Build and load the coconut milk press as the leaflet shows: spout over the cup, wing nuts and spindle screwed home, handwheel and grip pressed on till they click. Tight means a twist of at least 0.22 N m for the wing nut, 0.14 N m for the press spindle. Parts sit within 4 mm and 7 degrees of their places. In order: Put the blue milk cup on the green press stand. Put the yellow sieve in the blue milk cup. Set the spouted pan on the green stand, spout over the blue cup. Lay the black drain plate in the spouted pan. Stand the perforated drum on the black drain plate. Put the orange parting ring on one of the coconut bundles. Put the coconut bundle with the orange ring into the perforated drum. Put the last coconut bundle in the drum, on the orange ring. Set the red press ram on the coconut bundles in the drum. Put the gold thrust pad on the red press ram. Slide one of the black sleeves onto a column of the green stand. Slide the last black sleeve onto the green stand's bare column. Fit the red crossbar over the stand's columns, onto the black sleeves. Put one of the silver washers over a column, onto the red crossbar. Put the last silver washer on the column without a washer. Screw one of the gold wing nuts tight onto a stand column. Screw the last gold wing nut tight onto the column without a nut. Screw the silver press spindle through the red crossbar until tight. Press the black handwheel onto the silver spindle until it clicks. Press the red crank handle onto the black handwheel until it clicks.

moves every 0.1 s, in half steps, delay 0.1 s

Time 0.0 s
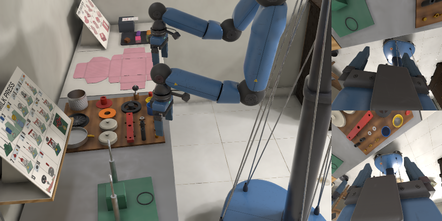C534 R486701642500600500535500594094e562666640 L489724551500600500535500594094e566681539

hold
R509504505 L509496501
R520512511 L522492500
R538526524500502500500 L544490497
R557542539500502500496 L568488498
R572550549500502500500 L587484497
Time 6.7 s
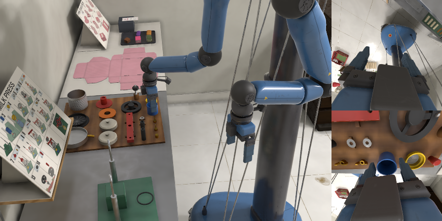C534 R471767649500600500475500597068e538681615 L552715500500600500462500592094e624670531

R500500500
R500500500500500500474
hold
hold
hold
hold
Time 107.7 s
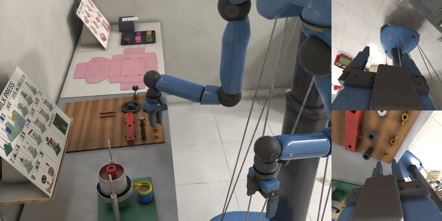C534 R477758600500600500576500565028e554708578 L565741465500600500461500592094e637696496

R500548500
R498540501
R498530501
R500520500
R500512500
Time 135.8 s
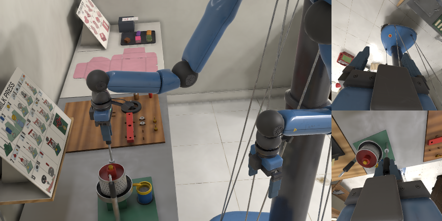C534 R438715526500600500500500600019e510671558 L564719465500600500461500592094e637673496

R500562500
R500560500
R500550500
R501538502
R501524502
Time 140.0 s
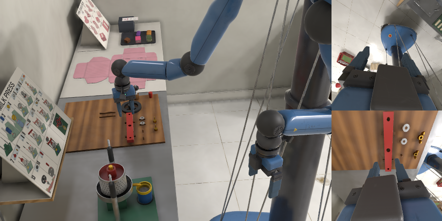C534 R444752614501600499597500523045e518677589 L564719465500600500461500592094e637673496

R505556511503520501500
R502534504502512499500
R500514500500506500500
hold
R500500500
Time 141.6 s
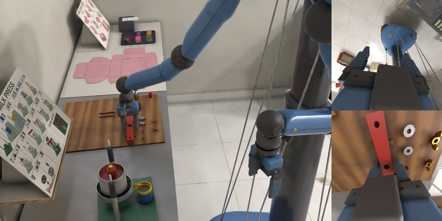C534 R446772617500600500600500509045e510671594 L564719465500600500461500592094e637673496

R500500500500498500472
hold
hold
R500500500
hold
R500500500
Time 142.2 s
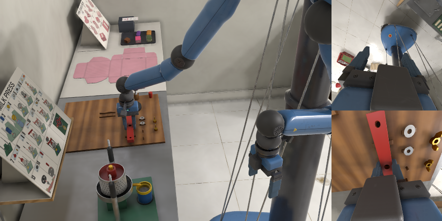C534 R446772617500600500599500510029e509671594 L564719465500600500461500592094e637673496

hold
hold
R500484496
R501466487
R505450459
R507440432
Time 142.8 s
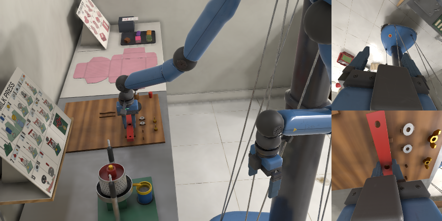C534 R446769615500600500599500510030e513673592 L564719465500600500461500592094e637673496

R511438416
R511440409
R512444407500498500500
R510444407
R512444407
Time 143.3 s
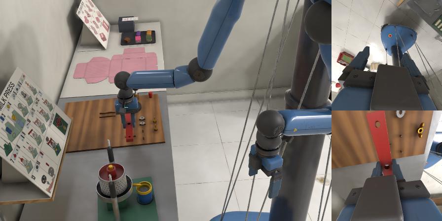C534 R448753593500600501599500511030e526680582 L564719465500600500461500592094e637673496

R512444407
R512444407497498499500
R512442407
R512442407500498500500
R512442407
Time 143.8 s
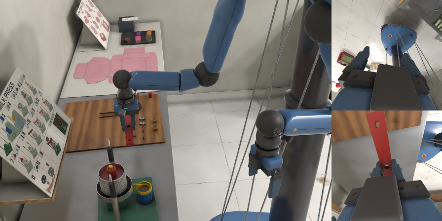C534 R452737568500600500599500512030e531682576 L564719465500600500461500592094e637673496

R509442406
R505444405
R499446403497498499500
R497450402
R490454401500498500500
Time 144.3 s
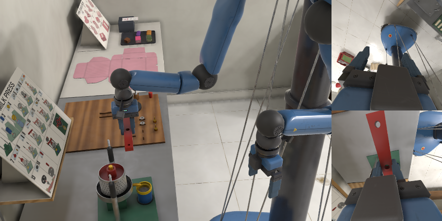C534 R454722543500600500599500513030e528680568 L564719465500600500461500592094e637673496

R481460400
R472466399
R465474404
R463484414498498501500
R465494430
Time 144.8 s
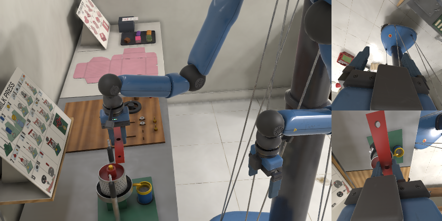C534 R448713515500600501599500514030e515672555 L564719465500600500461500592094e637673496

R473500455
R484502476
R492502490
R496500495
hold
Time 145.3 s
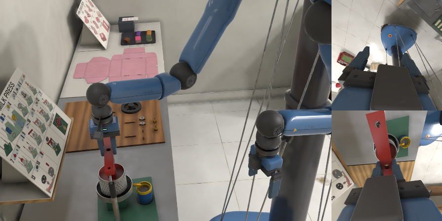C534 R442713504500600500599500515030e508666547 L564719465500600500461500592094e637673496

hold
R500498500
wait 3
R501502502
R501508502
R501510502
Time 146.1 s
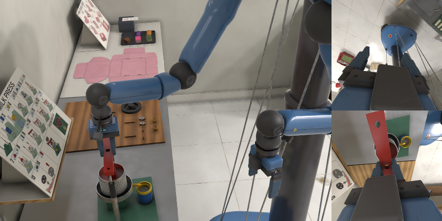C534 R441714504500600500599500515030e508666547 L564719465500600500461500592094e637673496

R501510502500498500500
R500512500
R500512500500500500500
hold
hold
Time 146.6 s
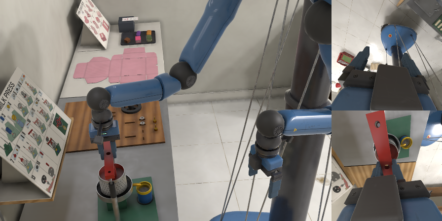C534 R441718504500600500599500516030e508666547 L564719465500600500461500592094e637673496

hold
hold
R500510500
R500524500
R502528499
R503526501
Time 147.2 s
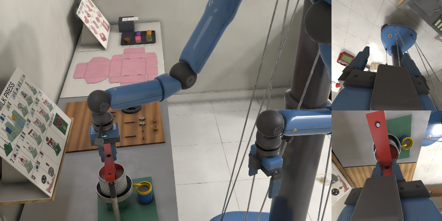C534 R441721504500600500599500515030e508666548 L564719465500600500461500592094e637673496

R501520502
R500512500
R500504500
hold
hold
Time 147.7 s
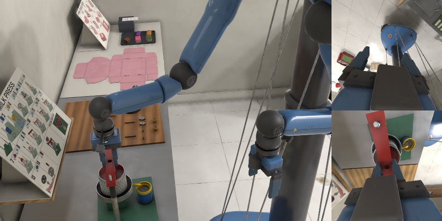C534 R441726504500600500599500515030e508666548 L564719465500600500461500592094e637673496

R500500500500500500516
hold
hold
hold
hold
hold
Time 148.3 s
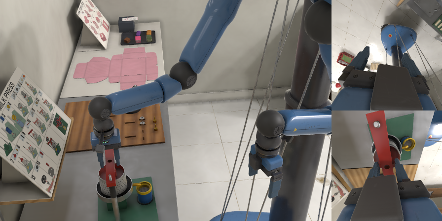C534 R441726504500600500599500515046e508666548 L564719465500600500461500592094e637673496

R503488501
R503470501
R509452511500496500500
R519436531500490500500
R532442558500482500500
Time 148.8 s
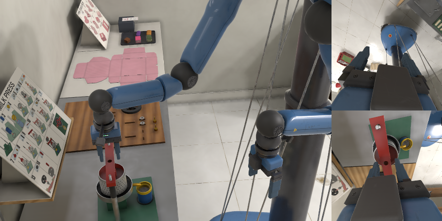C534 R443718506500600500598500518046e509667548 L564719465500600500461500592094e637673496

R542466582500472500500
R545492598502466499497
R540512603501464497500
R533526603501464497500
R526536602502466499497
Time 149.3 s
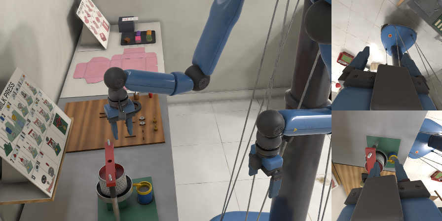C534 R453714529500600499590501544043e521677561 L564719465500600500461500592094e637673496

R519542600502466499494
R515544600502464499500
R512546599502466499497
R511550597500466500500
R509552596500466500500
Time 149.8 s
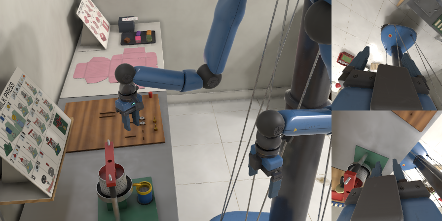C534 R457725556500600499570500571034e533682573 L564719465500600500461500592094e637673496

R506554595503466501500
R504554595503464501500
R504554595502464499500
R502552594500466500500
R502554594501466502500
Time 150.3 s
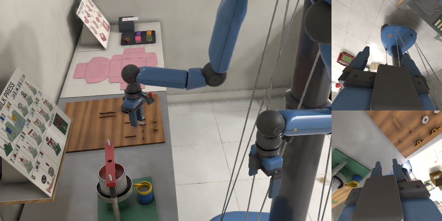C534 R459740583501600499543500590034e538683578 L564719465500600500461500592094e637673496

R500554595503466501500
R500552595503464501500
R500552595501464502500
R500552595501466502500
R500546589503468501500
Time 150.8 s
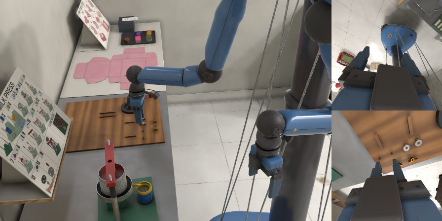C534 R459755609500600499511501599034e535682584 L564719465500600500461500592094e637673496

R499542578502472499500
R500536558502478499500
R500528537503484501500
R499518518503490501500
hold
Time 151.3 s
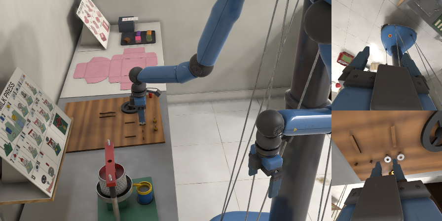C534 R460766625500600500490500599034e527680591 L564719465500600500461500592094e637673496

R500500500
hold
hold
hold
R501518502
R503536501
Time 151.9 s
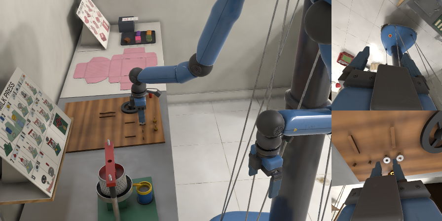C534 R459766625500600500489500599034e527679592 L564719465500600500461500592094e637673496

R502530499
R500516500
R500508500
R500504500
hold
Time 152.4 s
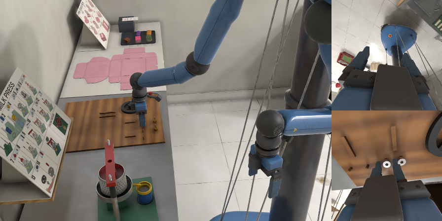C534 R460773625500600500489500599034e524678593 L564719465500600500461500592094e637673496

R500500500
R500500500500500500466
R500500500
hold
hold
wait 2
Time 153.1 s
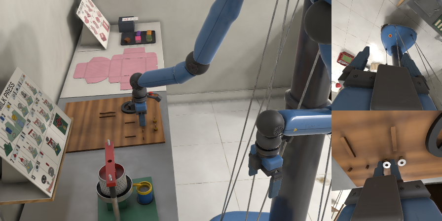C534 R460773625500600500489500599021e524678593 L564719465500600500461500592094e637673496

hold
hold
R500482496
R497464488
R490448465
R484438440
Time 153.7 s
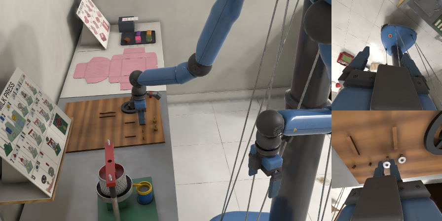C534 R459768623500600500489500599021e526679592 L564719465500600500461500592094e637673496

R482434423500498500500
R479434416
R477436412497498499500
R476438415
R478438414
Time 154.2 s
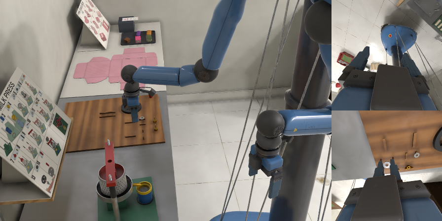C534 R454750602500600500488499599021e531681584 L564719465500600500461500592094e637673496

R477436412500498500500
R477436412
R477438412497498499500
R477440412497498499500
R479440411
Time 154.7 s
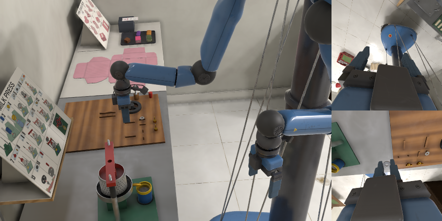C534 R448733578500600500486500599021e528681578 L564719465500600500461500592094e637673496

R478442410500498500500
R477446408
R477448406498498501500
R479454405
R478462403499498498500
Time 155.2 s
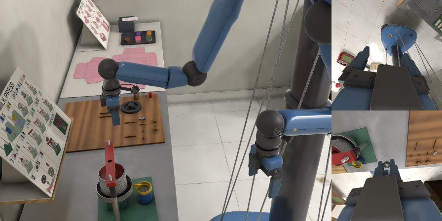C534 R442718553499600500485500599021e519677571 L564719465500600500461500592094e637673496

R480468402499498498500
R481476411
R484486424498498501500
R490496448
R494500470
